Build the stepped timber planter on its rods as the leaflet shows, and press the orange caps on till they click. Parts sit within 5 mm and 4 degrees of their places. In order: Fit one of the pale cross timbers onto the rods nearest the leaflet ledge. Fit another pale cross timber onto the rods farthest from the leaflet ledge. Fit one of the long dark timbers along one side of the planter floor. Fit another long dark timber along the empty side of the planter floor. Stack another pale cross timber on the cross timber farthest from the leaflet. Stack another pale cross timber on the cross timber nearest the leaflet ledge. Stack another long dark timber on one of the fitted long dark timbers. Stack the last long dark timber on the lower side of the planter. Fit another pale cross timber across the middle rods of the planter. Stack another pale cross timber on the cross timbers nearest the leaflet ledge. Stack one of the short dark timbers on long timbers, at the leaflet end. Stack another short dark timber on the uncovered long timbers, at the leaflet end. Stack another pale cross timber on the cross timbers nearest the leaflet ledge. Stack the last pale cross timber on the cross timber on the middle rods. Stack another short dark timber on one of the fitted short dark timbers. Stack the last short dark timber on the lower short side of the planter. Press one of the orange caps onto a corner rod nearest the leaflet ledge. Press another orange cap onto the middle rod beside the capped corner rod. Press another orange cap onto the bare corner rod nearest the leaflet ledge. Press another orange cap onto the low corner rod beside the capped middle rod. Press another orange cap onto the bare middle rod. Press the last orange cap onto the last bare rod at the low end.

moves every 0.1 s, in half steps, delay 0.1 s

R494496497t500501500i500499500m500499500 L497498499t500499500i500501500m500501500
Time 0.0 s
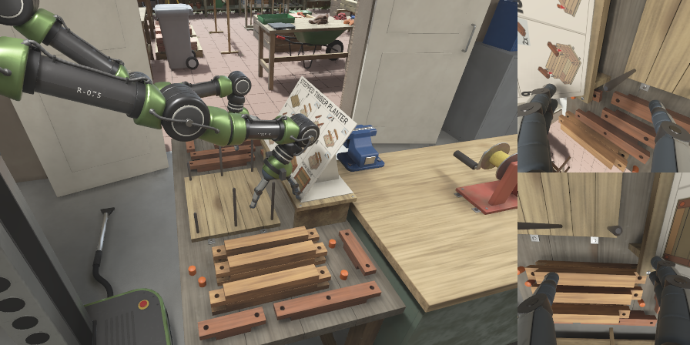C536 R514658437500600500593500537126t500425646i512574647m488574647e458572407 L493658532544588518419548467126t500575645i512426647m488426647e402595496

R494494490501494502500t500509500i500491500m500491500 L484500504499494498500t500491500i500509500m500509500
R497490479502482503500t500512500i500488500m500488500 L464502513496484497500t500488500i500512500m500512500
R501488456502466508500t500511500i500489500m500489500e522466495 L431506524495468496500t500489500i500511500m500511500
R506486433504452511500t500510499i500490499m500490499e527466487 L401510536493454495500t500489500i500511500m500511500
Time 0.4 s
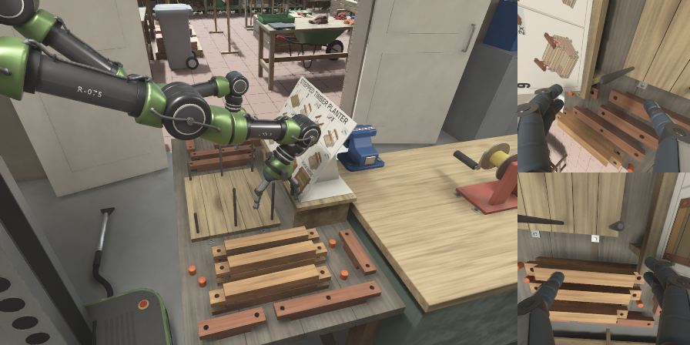C536 R515658434497600501589502546108t500437646i512562647m488562647e459570406 L488658535544588520422548459109t500564646i512438647m488438647e398599496

R511494412508442514500t500511500i500489500m500489500e527476474 L377514543492442493500t500489500i500511500m500511500
R511508396510436515500t500511500i500489500m500489500e509520458 L365516541489434492500t500489500i500511500m500511500
R508524390510436510500t500512500i500488500m500488500e480570447 L366516531488434495500t500489500i500511500m500511500
R500538393511440503500t500511500i500489500m500489500e451608440 L375516521486438496500t500497500i500502500m500502500
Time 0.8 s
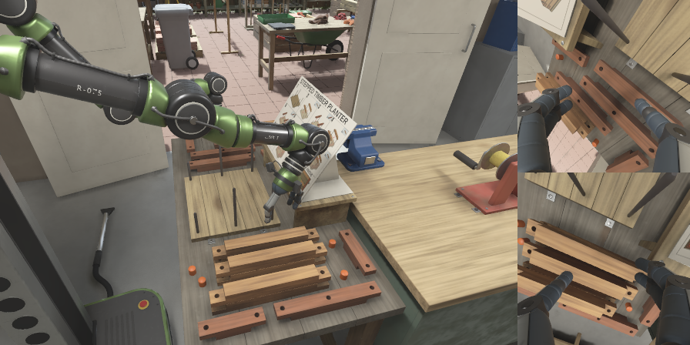C536 R518658421489599503569505572086t500448646i512551647m488551647e462568402 L469661542539587529442548434086t500552646i512449647m488449647e384608494

R488546399510444497500t500511500i500489500m500489500 L386514513485442497500i500500499m500500499
R471544411509450491500t500506500i500495500m500495500 L396514503485446497500t500498500i500502500m500502500
R456538424506454485500t500501500i500499500m500499500 L404514496484450500500t500482498i500514499m500514499
R441528430505458484500t500505499i500496499m500496499 L406514488483452498500t500496499i500505500m500505500
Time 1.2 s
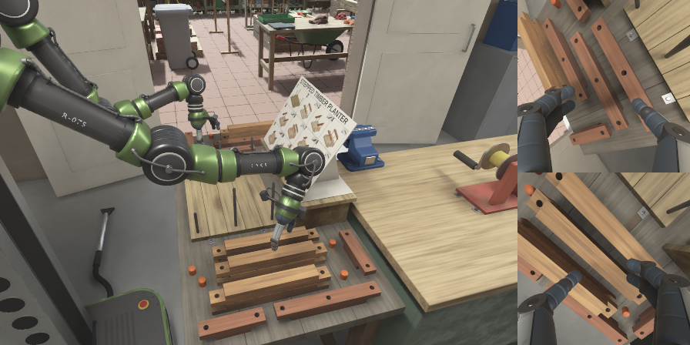C536 R516666403489599506541499591064t500459646i512540647m488540647e451589391 L449664543529590533470542414078t500548646i512453647m488453647e369615490

R420514430501456481500t500517497i500486498m500486498 L400516480477448496500t500493499i500507500m500507500
R405498427499454482500t500503500i500497500m500497500 L391518469472444495500t500506500i500497500m500497500
R395482426494454485500t500496501i500502501m500502501 L388518455469442494500i500497500m500497500
R400472427492456490500t500492501i500506501m500506501 L389518445466442492500
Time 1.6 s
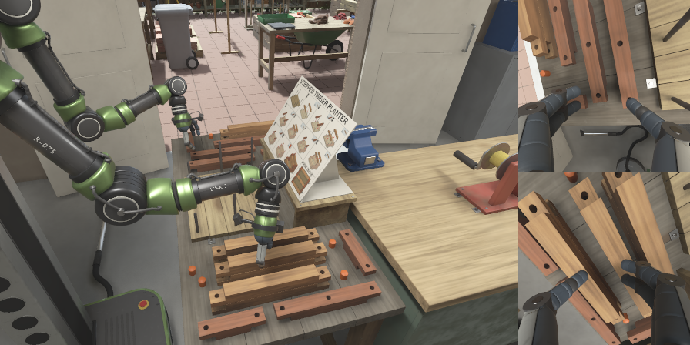C536 R500668389499600505511495599053t500465645i512535646m488535646e419613379 L428667538520594527506526404068t500543645i512458646m488458646e353619481

R420472439491464496500 L397518434464444488500
R447480454493474499500 L410522433465450487500
R474488473 L433528446473464488500
L456530462482476492500
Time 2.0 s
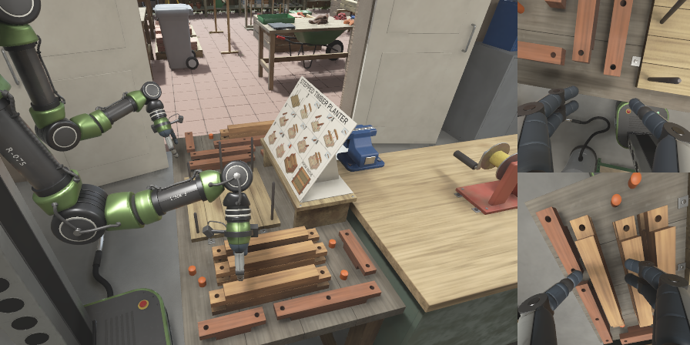C536 R489664380501600501493499600060t500461645i512538647m488538647e404618375 L411671527521597513537505407071t500545645i512457646m488457646e340620468

L479522479
hold
L496502497
hold
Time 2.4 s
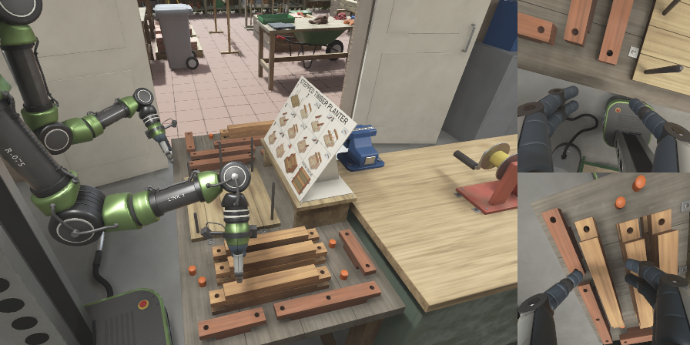C536 R489664379500600500493500600060t500461645i512538647m488538647e404618375 L409674524522597510541500409071t500545645i512457646m488457646e338620465

hold
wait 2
R497500499
L497498499
hold
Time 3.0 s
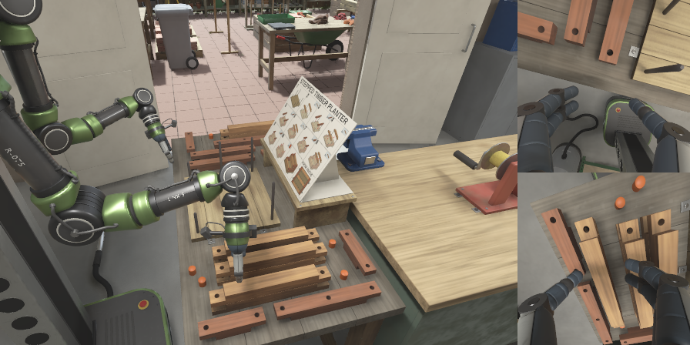C536 R489664379500600500493500600060t500461645i512538647m488538647e404618375 L409674524522597510541500409071t500545645i512457646m488457646e338620465

R497498499
hold
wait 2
B504502499
B512507496
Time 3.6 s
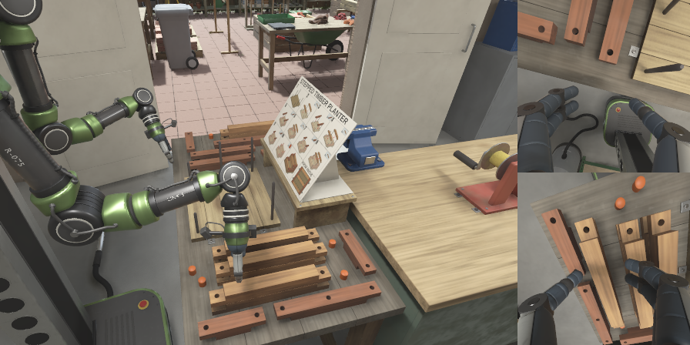C536 R488664379500600500493500600060t500461645i512538647m488538647e404618375 L409674524522597510541500409071t500545645i512457646m488457646e338620465

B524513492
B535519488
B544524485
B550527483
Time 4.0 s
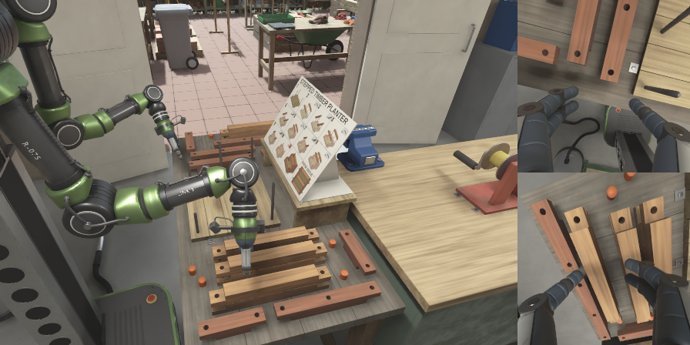C536 R495664385501600501496499600060t500461645i512538647m488538647e410618381 L419673532523597510539501408071t500545645i512457646m488457646e346620473

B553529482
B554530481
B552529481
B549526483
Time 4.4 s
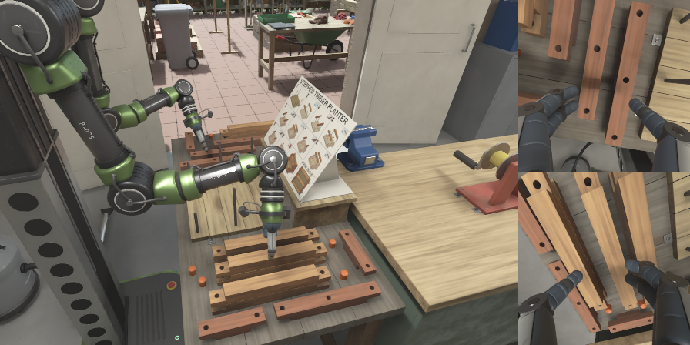C536 R513664399500600500502500600060t500461645i512538647m488538647e428618402 L447674551523597508533500406071t500545645i512457646m488457646e371620498

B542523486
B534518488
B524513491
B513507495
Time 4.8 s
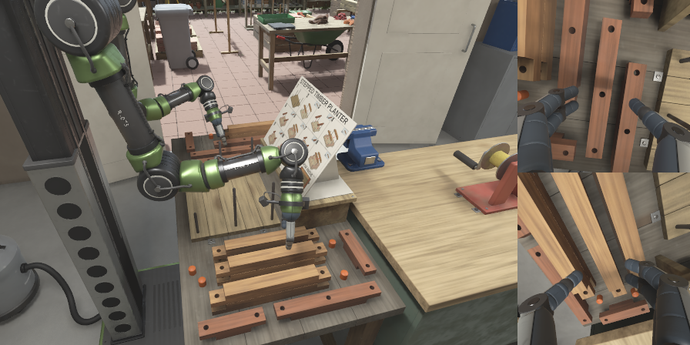C536 R523664406500600500505500600060t500461645i512538647m488538647e437618411 L462674560523597507529500404071t500545645i512457646m488457646e383619508

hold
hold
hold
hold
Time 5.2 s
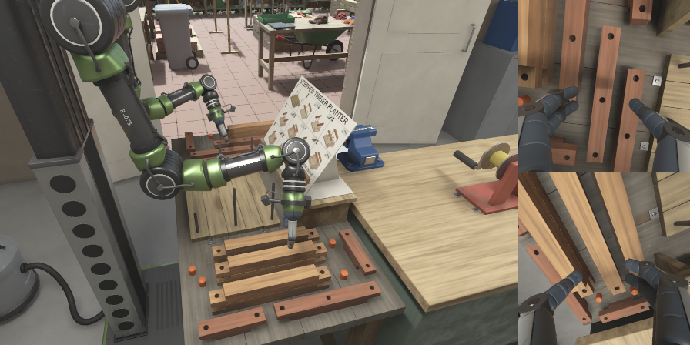C536 R523664406501600500506500600060t500461645i512538647m488538647e439618413 L463673560524597508529500404071t500545645i512457646m488457646e386619510

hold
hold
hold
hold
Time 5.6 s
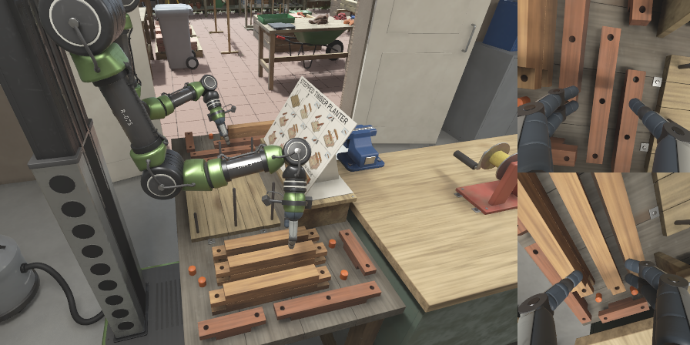C536 R525664407500600500506500600060t500461645i512538647m488538647e440618413 L464674561523597507529500404071t500545645i512457646m488457646e386620511

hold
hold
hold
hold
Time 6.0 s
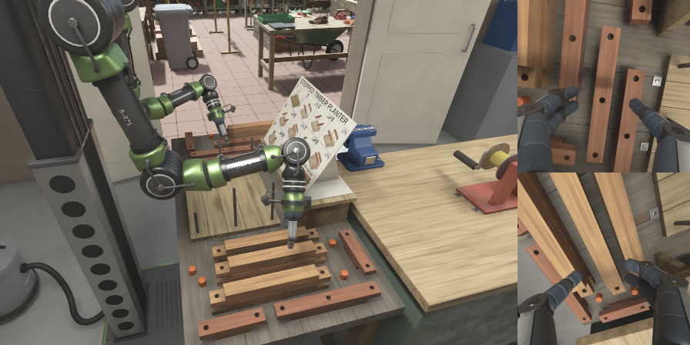C536 R524664406501600500506500600060t500461645i512538647m488538647e440618413 L464674560524597508529500404071t500545645i512457646m488457646e386620511

R489502509494494501500 L484504495499502494500t500491500i500509500m500509500
R476504518487488501500 L463508491495506487500t500487500i500512500m500512500
R456508531477478499500 L438518487492510477500t500488500i500512500m500512500
R440510540470470499500 L427524483491512471500t500492499i500506499m500506499
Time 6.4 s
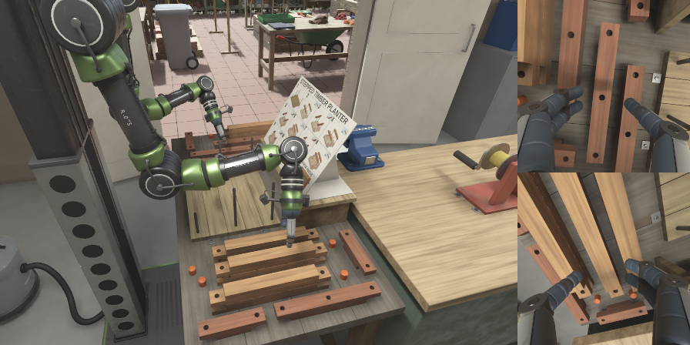C536 R521665409500600493499507600060t500461645i512538647m488538647e436619413 L459675559530595504526496403050t500534645i512466646m488466646e384619506

R432514547466466496500 L437528485491510475500t500498500i500502500m500502500
R435518548466466496500 L457528489493506483500t500492499i500506499m500506499
R450524537473474497500 L480520493t500482495i500515497m500515497
R466528526483482498500 L492512498t500497500i500503500m500503500
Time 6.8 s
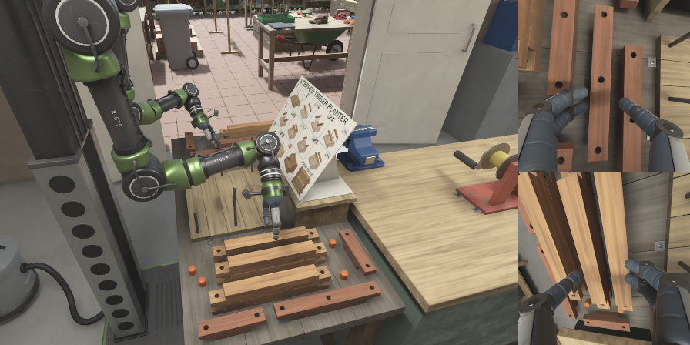C536 R510668416506596473480527594060t500461645i512538647m488538647e425620412 L451680557542591498521489403033t500524644i512474645m488474645e383618500

R482522512492492498500 Lt500507502i500496501m500496501
R493510504497496499500 L499500498500500500500
R497502499
hold
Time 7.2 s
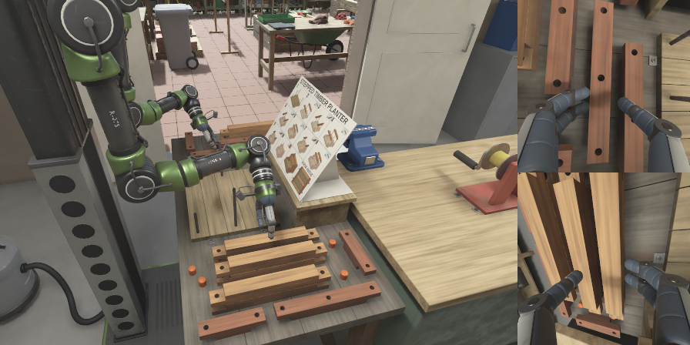C536 R508671418508595470477531592060t500461645i512538647m488538647e423620412 L451681557542591498520489403041t500530645i512471646m488471646e383618500

hold
R497516499t500504500i500496500m500496500
R496534500t500505500i500495500m500495500
R496550500t500505500i500495500m500495500
R497556499t500505500i500495500m500495500
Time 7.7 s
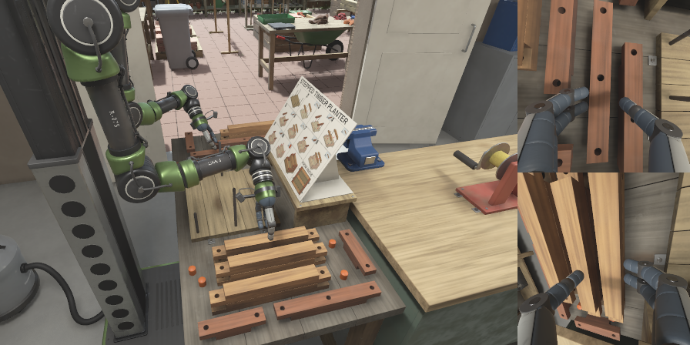C536 R508673418508595470477531592054t500464645i512535647m488535647e423620412 L451681557542591498520488403043t500531646i512471646m488471646e383618500

R497550499t500505500i500495500m500495500
R497540499t500505500i500495500m500495500
R497524499t500505500i500495500m500495500
Rt500505500i500494500m500494500
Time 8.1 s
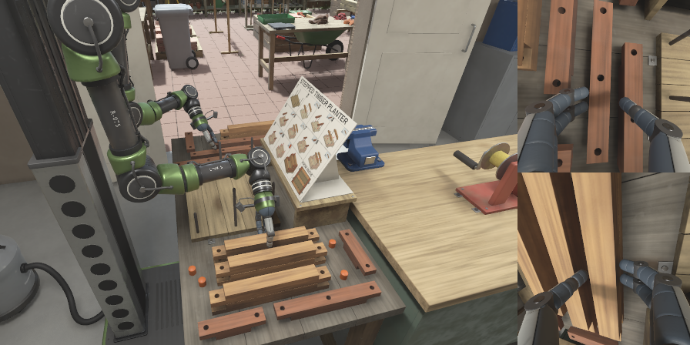C536 R508683418508595470477531592042t500470645i512529647m488529647e424620412 L451681557542591498520489403043t500531646i512471646m488471646e383618500

Rt500505500i500494500m500494500
Rt500506499i500495499m500495499
Rt500520493i500486495m500486495
Rt500531486i500476491m500476491
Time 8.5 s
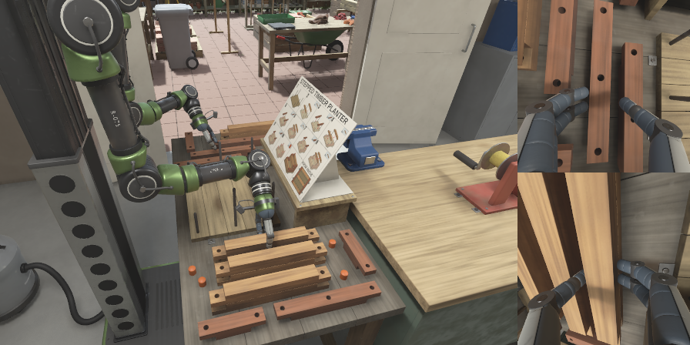C536 R508684418508595470477531592036t500473645i512526647m488526647e424620412 L451681557542591498520488403043t500531646i512471646m488471646e383618500

Rt500534484i500474490m500474490
Ri500472489m500472489
hold
R499496498
R499476498
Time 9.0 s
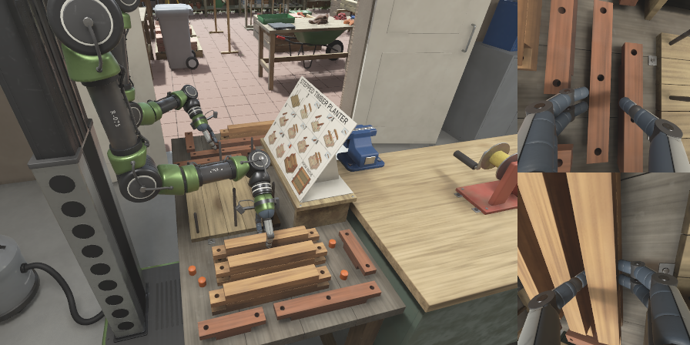C536 R508684418508595470477531592033t500475644i512526646m488526646e424620412 L451681557542591498520488403043t500531646i512471646m488471646e383618500

R499450498
R498416501
R497392499
R497380499
